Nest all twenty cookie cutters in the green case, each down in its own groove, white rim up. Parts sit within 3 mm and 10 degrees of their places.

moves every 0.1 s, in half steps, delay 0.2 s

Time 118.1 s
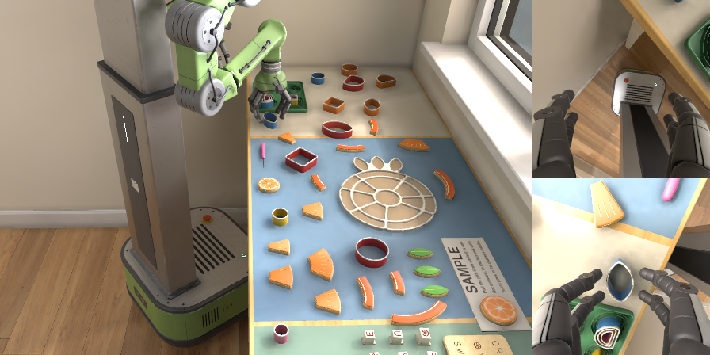C537 R507702595500600500406500467043t518471647i518530647m482529647r482471647e462654534 L457692664500600500570500428126t518574647i518426647m482426647r482574647e395650623

Rt500504500i500495500m500496500r500503500
Rt500503499i500496499m500496499r500505499
hold
hold
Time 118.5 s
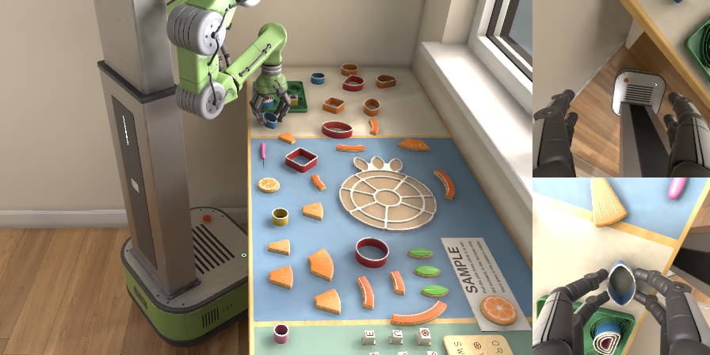C537 R507703595500600500406500466032t518476646i518524647m482524646r482476647e462655534 L457692664500600500570500428126t518574647i518426647m482426647r482574647e395650623

Rt500501500
R500496500
R500490500e501504504 Le500498500
R500476500i500498500e503504507
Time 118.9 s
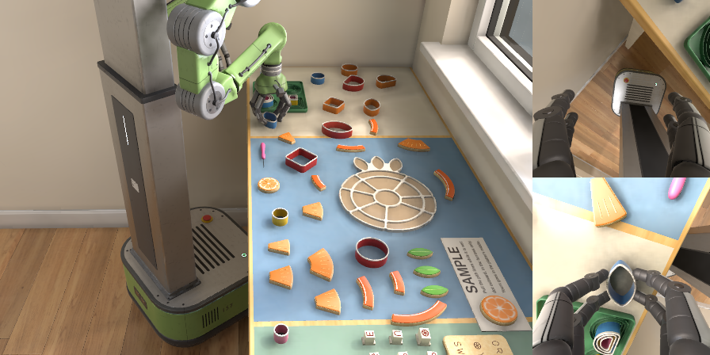C537 R507703595500600500406500466032t518476646i518524646m482524646r482477646e462655534 L457692664500600500570500428126t518574647i518426647m482426647r482574647e395650623

R502466502e508500510
R501464515500504500500e518500512
R498468528500506500500 Le502508500
R497476549500508502500
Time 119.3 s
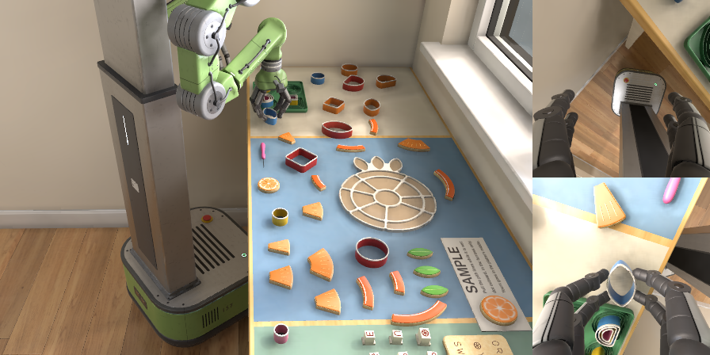C537 R507698595500600500406500466032t518476646i518524646m482524646r482477646e464655536 L457692664500600500570500428126t518574647i518426647m482426647r482574647e395650623

R497484567500510502500
R496490589500512500500
R493496603500512500500e557504573 Le500502500
R493498609502512500500
